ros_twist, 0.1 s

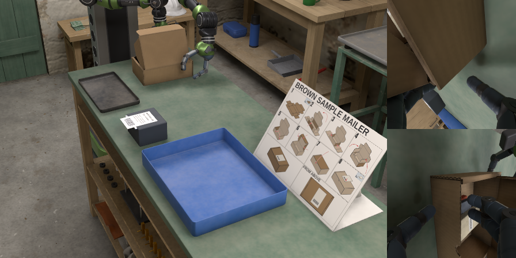R 479 63 916, 70 2 -72, 72 2 70, 46, tips 0 -32 146, 12 31 147, -12 31 147. L 675 66 897, 17 -74 -65, 42 65 -63, 45, tips 0 31 145, 12 -31 147, -12 -30 147. Base. Camera 2447 -839 1878, -75 39 -54, 46 89 0

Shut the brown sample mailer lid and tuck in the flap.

right_twist: {linear: {x: 0.003, y: -0.003, z: 0.074}, angular: {x: 0.00, y: 0.00, z: 0.00}}
right_gripper: {position: 0.046}
right_thumb: {thumb_x: 0.000, thumb_y: 0.000, thumb_z: 0.000}
right_index: {index_x: 0.000, index_y: 0.000, index_z: 0.000}
right_middle: {middle_x: 0.000, middle_y: 0.000, middle_z: 0.000}
left_twist: {linear: {x: 0.000, y: 0.000, z: 0.000}, angular: {x: 0.00, y: 0.00, z: 0.00}}
left_gripper: {position: 0.045}
left_thumb: {thumb_x: 0.000, thumb_y: 0.000, thumb_z: 0.000}
left_index: {index_x: 0.000, index_y: 0.000, index_z: 0.000}
left_middle: {middle_x: 0.000, middle_y: 0.000, middle_z: 0.000}
cmd_vel: {linear: {x: 0.000, y: 0.000}, angular: {z: 0.00}}
